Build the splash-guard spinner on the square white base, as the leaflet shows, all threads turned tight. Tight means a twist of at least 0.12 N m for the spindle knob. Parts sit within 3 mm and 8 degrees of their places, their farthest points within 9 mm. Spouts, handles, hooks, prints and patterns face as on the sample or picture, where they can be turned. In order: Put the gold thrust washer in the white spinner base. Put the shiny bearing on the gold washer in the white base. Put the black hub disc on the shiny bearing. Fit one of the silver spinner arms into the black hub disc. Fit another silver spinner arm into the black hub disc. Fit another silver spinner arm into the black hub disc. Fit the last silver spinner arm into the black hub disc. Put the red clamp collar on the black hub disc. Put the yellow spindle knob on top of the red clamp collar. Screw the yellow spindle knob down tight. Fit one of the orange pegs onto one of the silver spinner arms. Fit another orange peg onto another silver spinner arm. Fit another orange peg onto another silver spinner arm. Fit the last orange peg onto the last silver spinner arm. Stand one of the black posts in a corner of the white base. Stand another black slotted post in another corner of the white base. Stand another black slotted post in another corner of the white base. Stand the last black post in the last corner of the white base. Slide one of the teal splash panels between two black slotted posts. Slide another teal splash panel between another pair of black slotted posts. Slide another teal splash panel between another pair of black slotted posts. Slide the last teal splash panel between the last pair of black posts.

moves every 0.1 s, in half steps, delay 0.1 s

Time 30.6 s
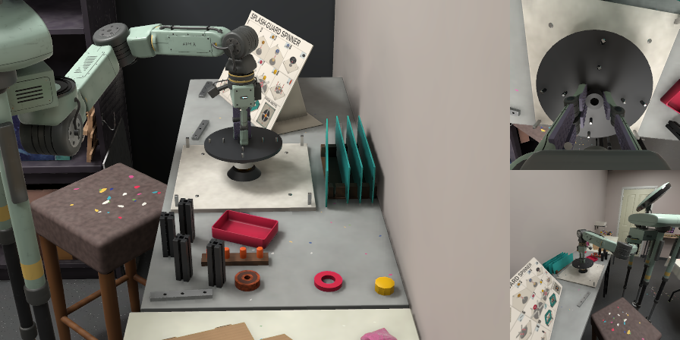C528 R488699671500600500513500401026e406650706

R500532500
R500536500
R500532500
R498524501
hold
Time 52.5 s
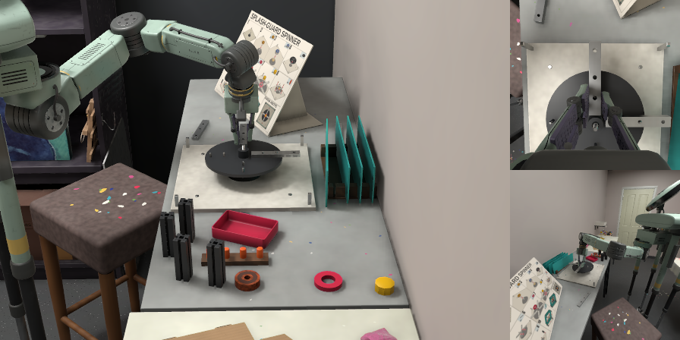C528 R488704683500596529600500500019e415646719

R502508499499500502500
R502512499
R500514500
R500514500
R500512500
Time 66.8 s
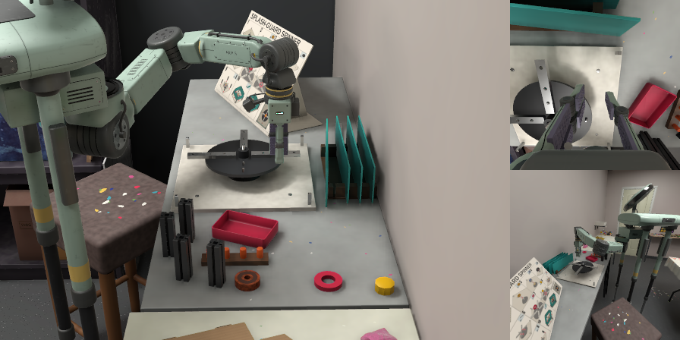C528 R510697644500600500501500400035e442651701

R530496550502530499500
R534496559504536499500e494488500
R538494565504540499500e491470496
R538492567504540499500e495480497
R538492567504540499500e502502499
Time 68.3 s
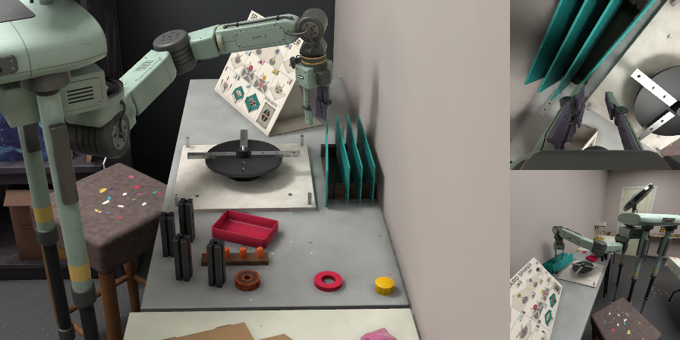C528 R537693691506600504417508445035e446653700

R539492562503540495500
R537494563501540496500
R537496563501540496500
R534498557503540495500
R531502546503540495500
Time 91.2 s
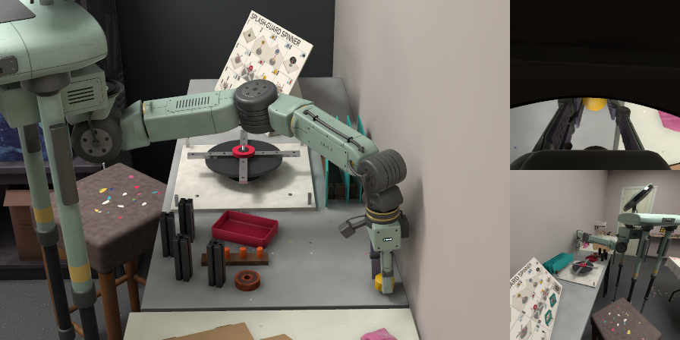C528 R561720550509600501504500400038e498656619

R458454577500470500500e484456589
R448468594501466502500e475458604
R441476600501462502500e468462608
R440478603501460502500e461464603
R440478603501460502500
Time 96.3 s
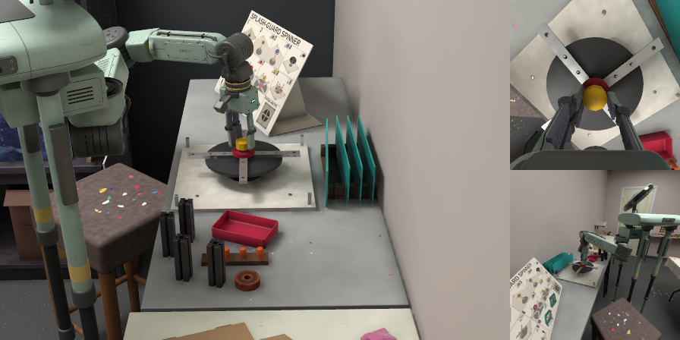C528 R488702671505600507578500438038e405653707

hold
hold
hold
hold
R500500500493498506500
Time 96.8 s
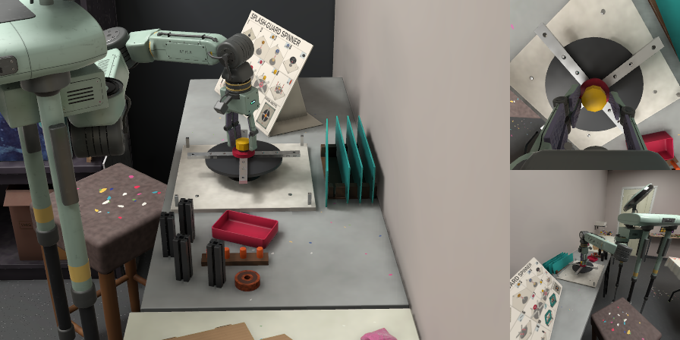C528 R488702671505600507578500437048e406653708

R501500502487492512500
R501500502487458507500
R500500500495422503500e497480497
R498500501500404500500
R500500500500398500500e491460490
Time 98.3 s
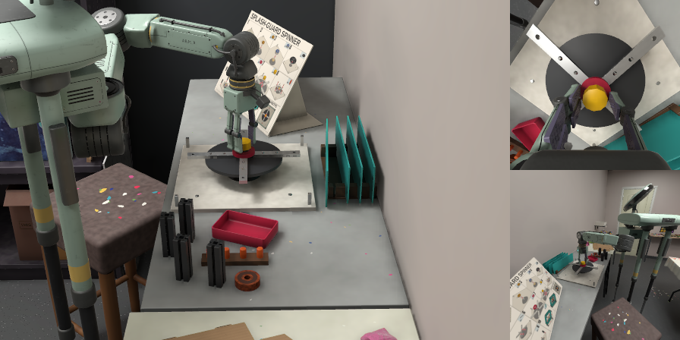C528 R488702671499600500570501572044e404639704

hold
hold
hold
hold
hold
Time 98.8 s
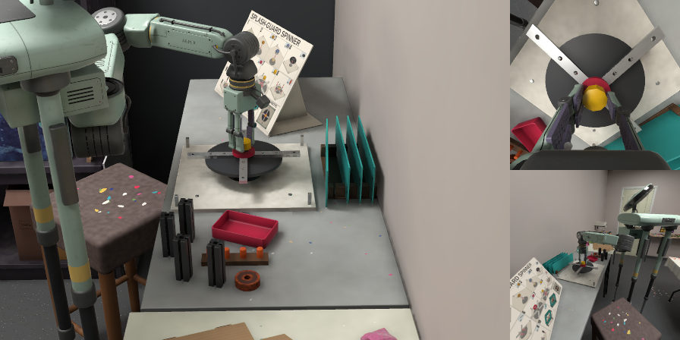C528 R488702671500600500570500572038e404639704

hold
R500502500
R500502500500508500500
R500504500500546500500
R500504500500588500500e503532512
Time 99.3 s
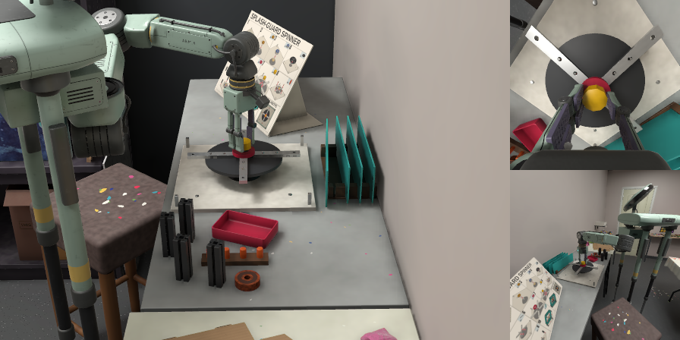C528 R488702671500600500578500562038e405641704

R500504500500610500500
R500504500500616500500
R500504500500616500500e507546513
R500504500500618500500
R500502500498616501500e508538508
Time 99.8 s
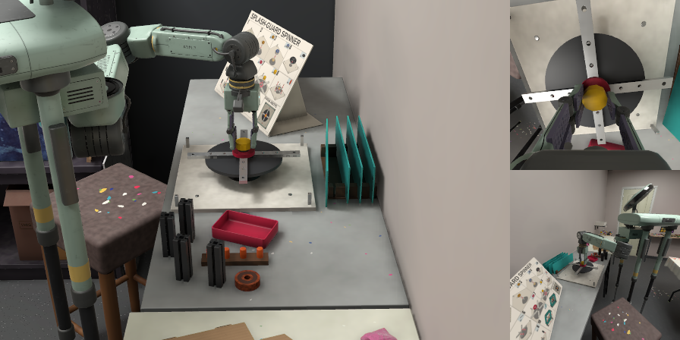C528 R488702671500600500597500478038e406649707

R500502500498616501500
R500502500500616500500e505526505
R502502499500614500500e500498500
R502502499500614500500e500500500
R502502499500614500500e501508502
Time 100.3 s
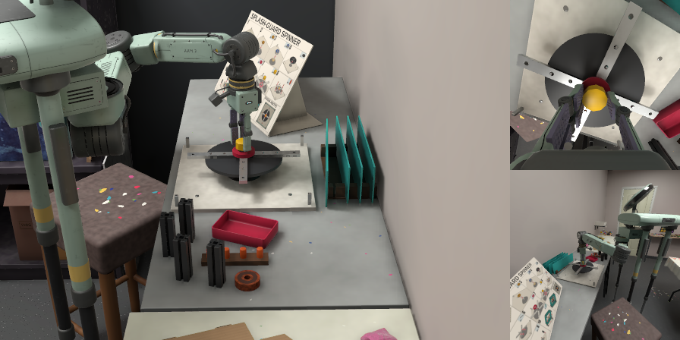C528 R488702671500600500521500402038e407655708

R502502499498614501500e498498501
R502502499498614501500e500498500
R502502499500616500500e498498501
R502502499498616501500e498498501
R502502499498614501500e501508502
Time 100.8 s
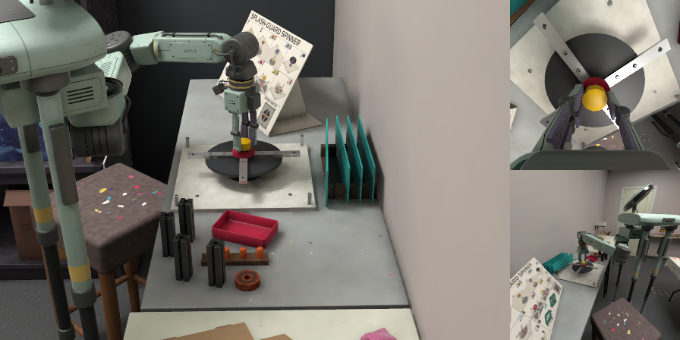C528 R488702671500600501435500424038e408656708

R502502499498616501500e500500500
R502502499498616501500e500500500
R501502498498616501500e502508501
R501502498498616501500e501506502
R501502498498616501500e498498501
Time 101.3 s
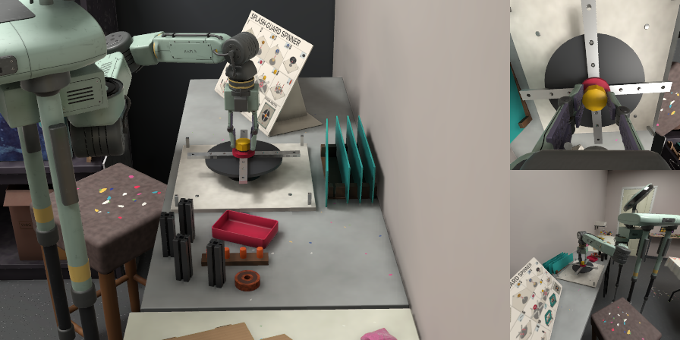C528 R488702671500600501401500516038e407656708

R501502498498616501500e501508502
R501502498498614501500e499494498
R501502498499614502500e502494499
R499502498499616502500
R499502498498614501500e509530504
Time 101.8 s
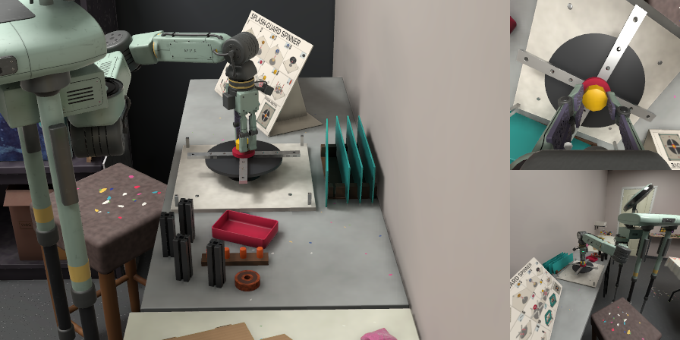C528 R488702671500600500472500596038e408657708

R499502498500608500500
R499502498500570500500
hold
hold
hold
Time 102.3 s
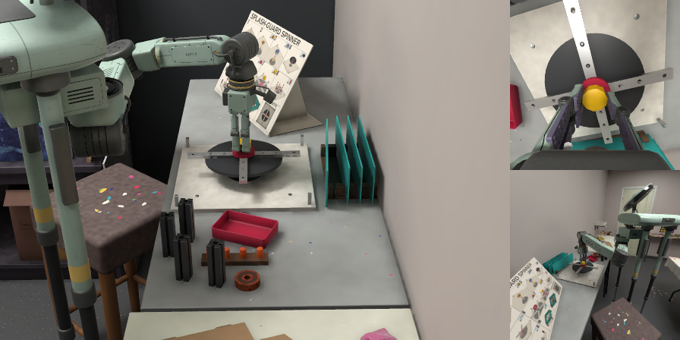C528 R488702671500600500524500597038e409661709

R499502498501500502510
hold
R500500500
hold
R500500500500476500500e496488499
R500500500500432500500
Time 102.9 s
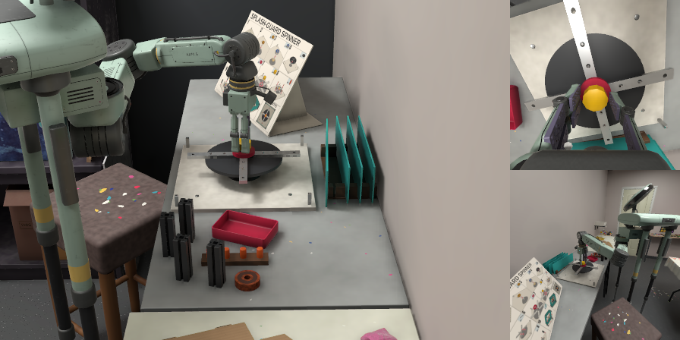C528 R488703671500600500524500597048e409661709

R500500500500398500500e489470497
R500500500499386498500
R500500500500384500500e488464495
R500500500500386500500
R500498500500384500500e491456490
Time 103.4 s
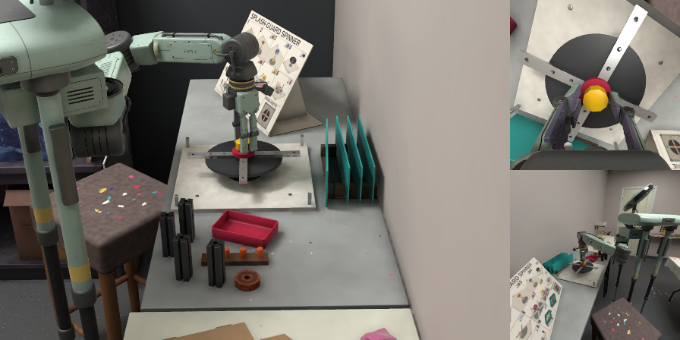C528 R488703671500600500446500584048e407654708

R500500500500384500500
R500500500500386500500e491456488
R500500500500386500500
R498500501500384500500
R500500500500384500500e497490497
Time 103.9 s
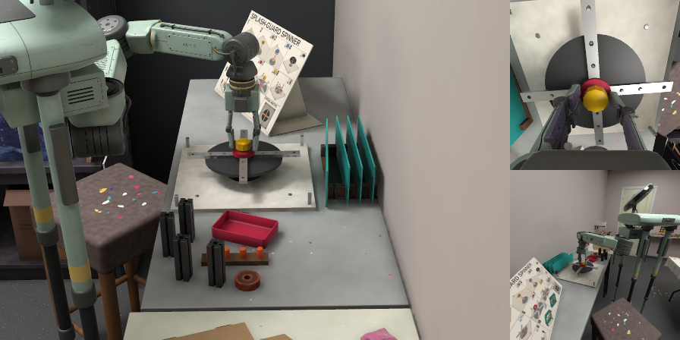C528 R488703671500600500400500498048e405644705

R500500500500386500500
R502500499500384500500e502502501
R500498500500384500500
R500500500500386500500e500500500
R500500500500386500500e500504500
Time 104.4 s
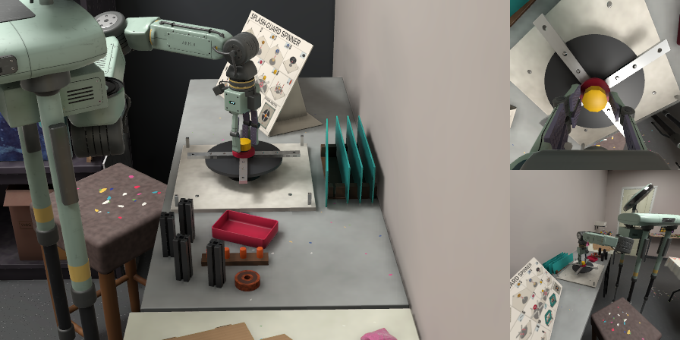C528 R488702671500600500460500408048e404641704

R500500500500386500500
R500500500500386500500e502500499
R500500500500384500500
R500502500500384500500e502504501
R500500500501386502500e502502501
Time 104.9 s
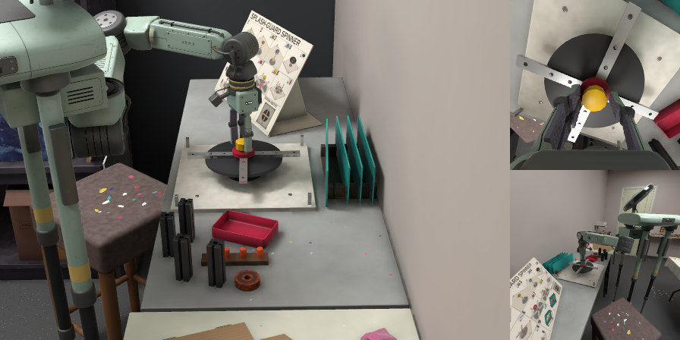C528 R488703671500600500558500418048e404641704

R500500500500386500500e503512503
R500500500500384500500e500502500
R500500500500386500500e498500501
R500500500500388500500e500500500
R500500500500386500500
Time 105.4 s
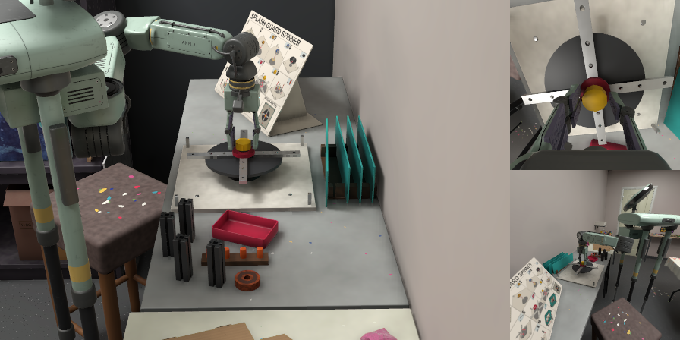C528 R488702671500600500600500506048e405641704

R500500500500384500500
R500500500500408500500
R500500500500452500500
hold
hold
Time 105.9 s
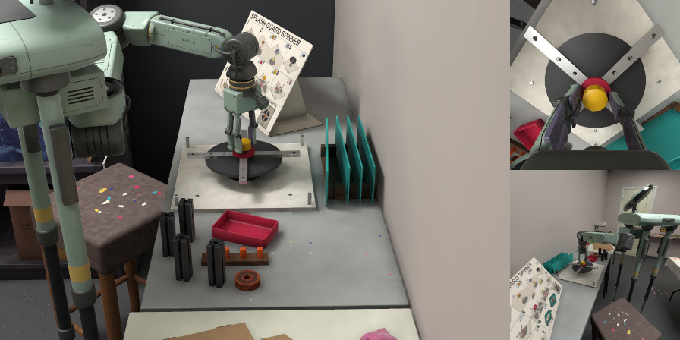C528 R488703671500600500571500570048e404637703

R500500500500502500478
hold
hold
hold
hold
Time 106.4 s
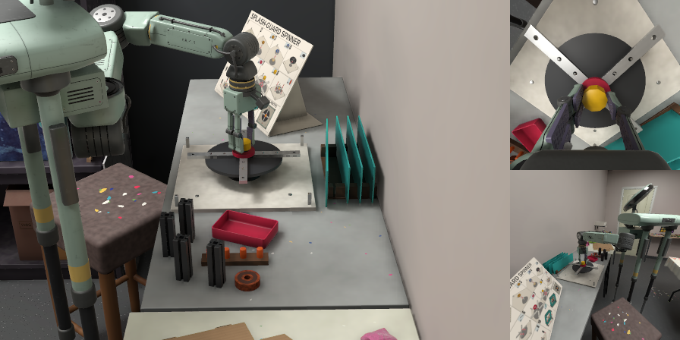C528 R488703671500600500571500571039e404637703

hold
hold
hold
R500500500500524500500
R500500500500568500500e503522510
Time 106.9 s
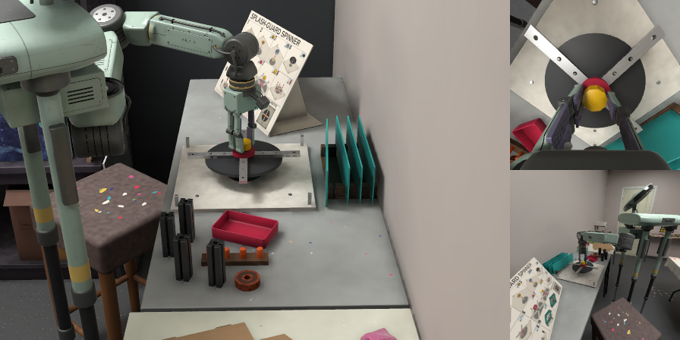C528 R488703671500600500571500570038e404637703

R500500500500602500500
R500500500500612500500
R500500500500614500500e505542513
R500500500500616500500
R500500500500614500500
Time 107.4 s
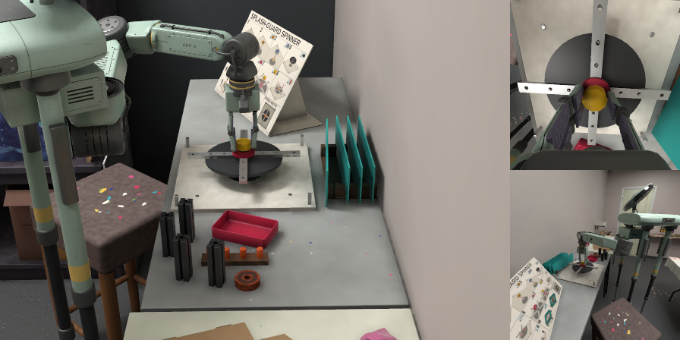C528 R488703671500600500599500486038e406648706

R500500500500618500500e508536508
R500498500500616500500
R500498500500614500500
R500498500498618501500e505518503
R502498499498616501500e499490498
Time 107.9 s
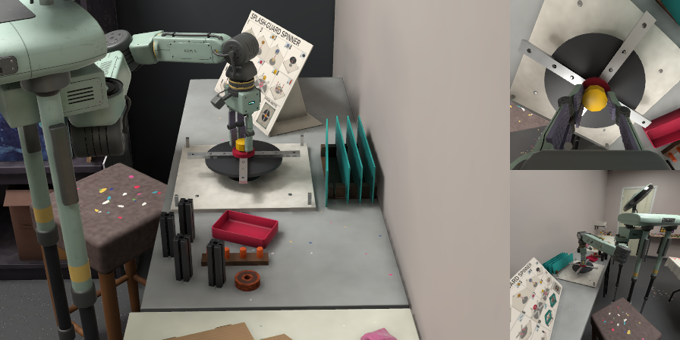C528 R488703671500600500548500412038e407656708

R502498499500616500500
R502498499500616500500e500494500
R502498499500616500500e500494500
R502498499500618500500e502504501
R502498499500618500500e500498500
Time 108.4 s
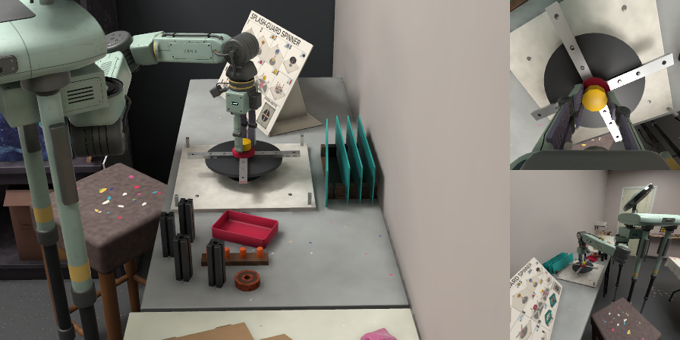C528 R488703671500600500449500414038e407656708

R502498499500616500500e499490498
R502498499500614500500e501506502
R502498499498614501500e498492499
R501498498498616501500e500498500
R501498498500618500500e502506501
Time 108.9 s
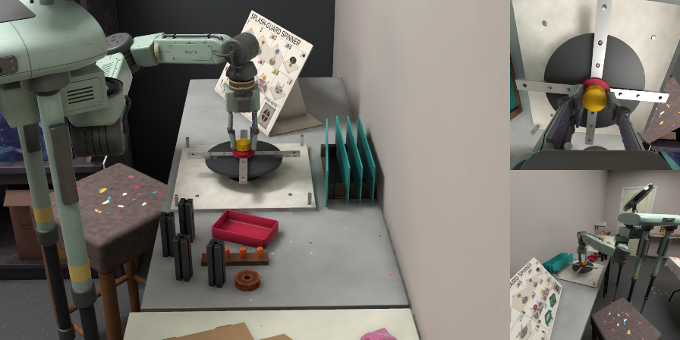C528 R488703671499600500400499500038e408656708

R501498498500616500500e498496501
R501498498498614501500e498496501
R501498498498616501500e498498501
R499498498498616501500e498492499
R499498498498616501500e500502500
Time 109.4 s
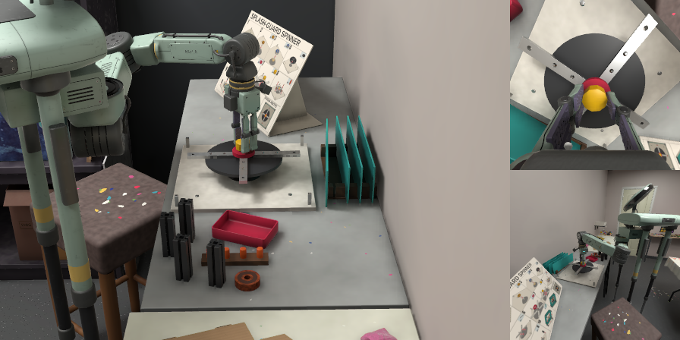C528 R488703671500600500459499591038e407655708

R499498498498616501500
R499498498498592501500e507526504
R499498498498546501500
hold
hold
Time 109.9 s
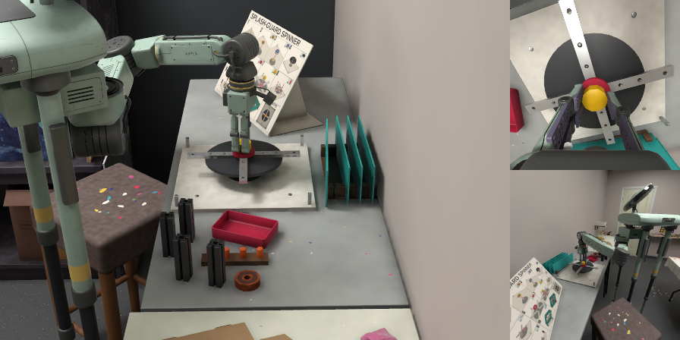C528 R488703671500600501530499595038e408659709

R499498498498500501510
hold
hold
hold
R501500502500492500500
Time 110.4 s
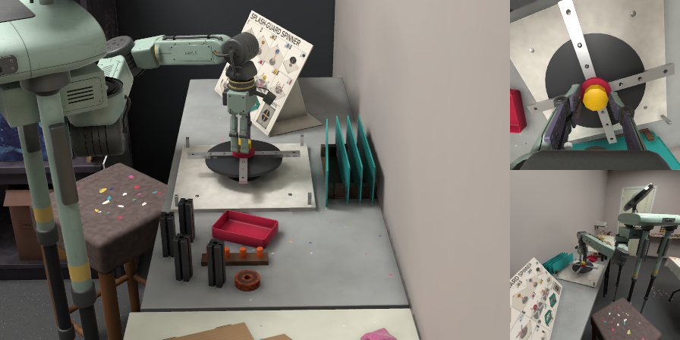C528 R488703671500600500530500595048e408659709

R500500500500454500500
R500500500500412500500e493474496
R500500500500390500500
R501500502500384500500e490460492
R500500500500382500500
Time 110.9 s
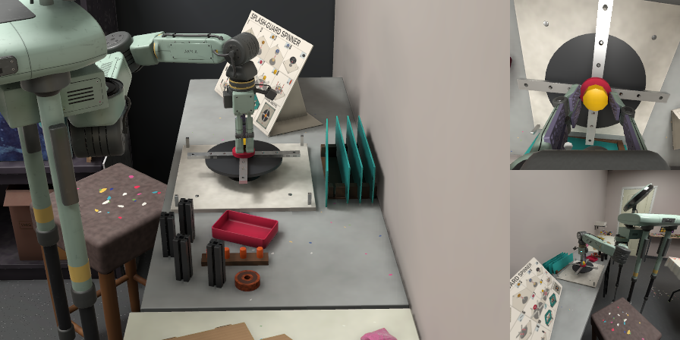C528 R488703671500600500469500595048e407653708

R500498500500384500500e491458490
R500500500500386500500
R500500500500384500500e493456487
R500500500500382500500
R498498501500386500500e496478493
